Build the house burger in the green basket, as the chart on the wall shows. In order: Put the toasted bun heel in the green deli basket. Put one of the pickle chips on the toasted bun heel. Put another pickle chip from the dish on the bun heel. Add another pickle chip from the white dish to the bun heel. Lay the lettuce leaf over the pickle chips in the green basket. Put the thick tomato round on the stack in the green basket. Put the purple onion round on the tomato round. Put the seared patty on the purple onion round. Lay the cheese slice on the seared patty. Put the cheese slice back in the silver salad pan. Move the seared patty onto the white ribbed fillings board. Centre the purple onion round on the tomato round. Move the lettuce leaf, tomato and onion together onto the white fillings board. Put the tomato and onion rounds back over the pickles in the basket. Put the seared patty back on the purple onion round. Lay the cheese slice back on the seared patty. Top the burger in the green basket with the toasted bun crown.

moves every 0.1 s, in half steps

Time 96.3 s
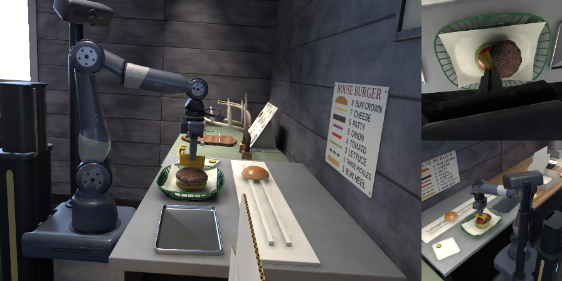C510 R491573531500600500517500401004e410495516

R501504498
R500508500
R498508499
R498504499500500500519
hold
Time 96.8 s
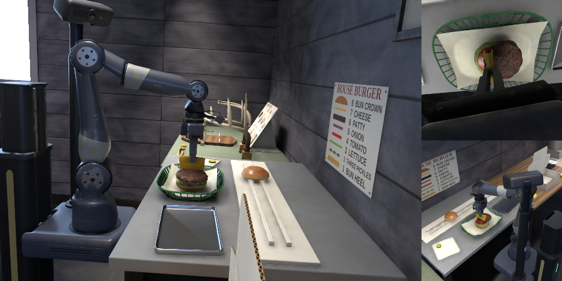C510 R491575531500600500517500401014e410495516

hold
R501500498
R501502498500500500513
R500510500
R498516499500500500518
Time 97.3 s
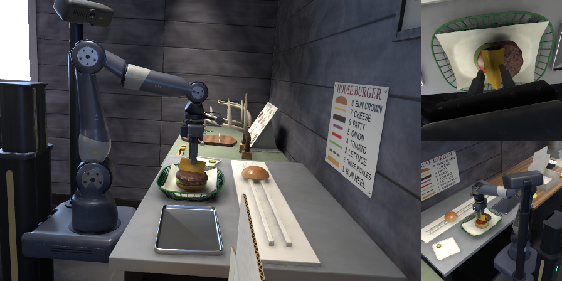C510 R491576531500600500517500401040e411495516

R498520499
R501518498500500500518
R500516500
R500512500
R498506499
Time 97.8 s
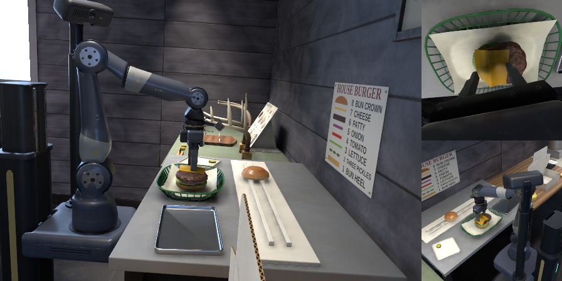C510 R491580531500600499517500401063e412495517

hold
hold
hold
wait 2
R499500502501512498500
R500502504501526498500
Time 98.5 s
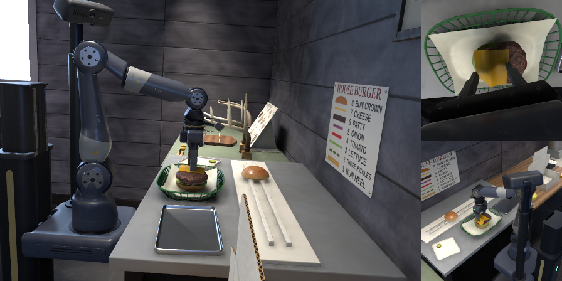C510 R491581531500600500513500401063e412495517

R500502504500530500500
R500502504500528500500
R501502503500516500500
hold
hold
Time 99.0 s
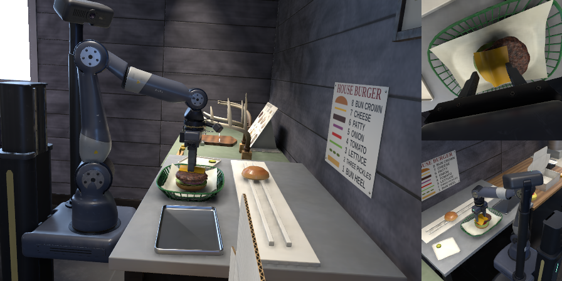C510 R491581533500600500494499400063e412495517

R498500499500500500460
R498500499500500500460
R500500500500500500460
R500500500501500498460
R500500500503500499460
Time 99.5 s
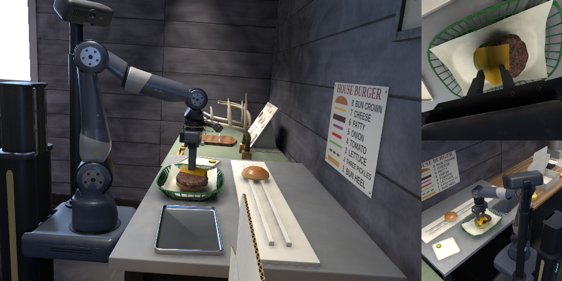C510 R491581533500600499494499400036e412495517

hold
hold
hold
hold
hold
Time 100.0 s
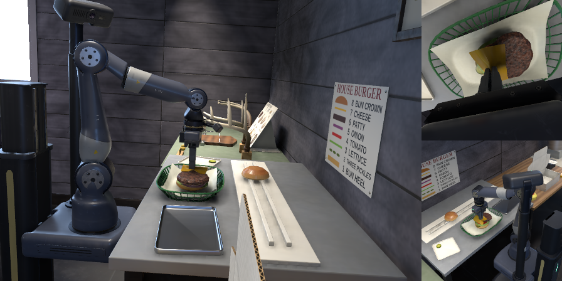C510 R491581533500600500494500400003e412495517

hold
hold
hold
hold
hold
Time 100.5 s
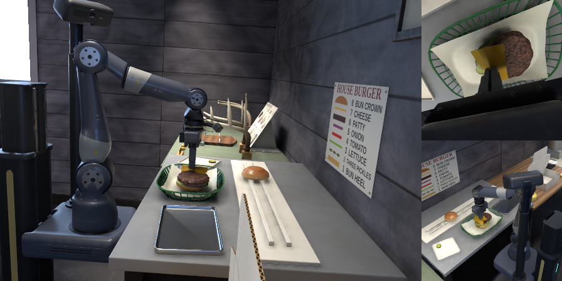C510 R491581533500600500494500400003e412495517

hold
hold
hold
hold
hold
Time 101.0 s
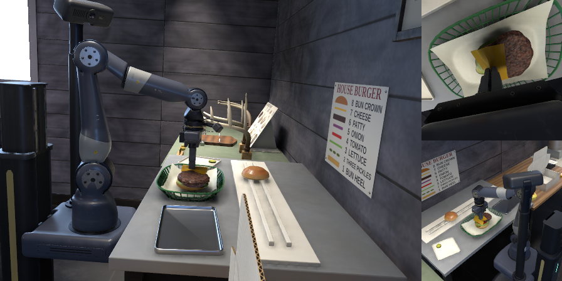C510 R491581533500600500494500400003e412495517

hold
hold
hold
hold
hold
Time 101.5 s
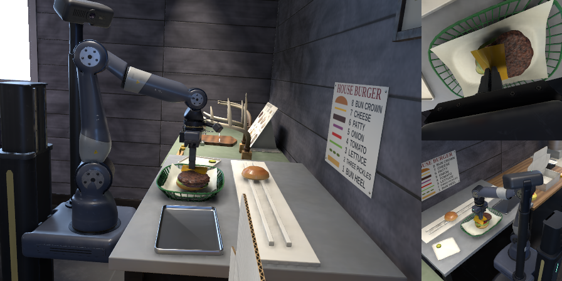C510 R491581533500600500494500400003e412495517

hold
hold
hold
hold
hold
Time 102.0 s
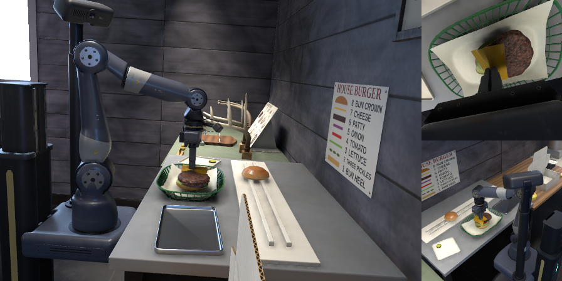C510 R491581533500600500494500400003e412495517

hold
hold
hold
hold
hold
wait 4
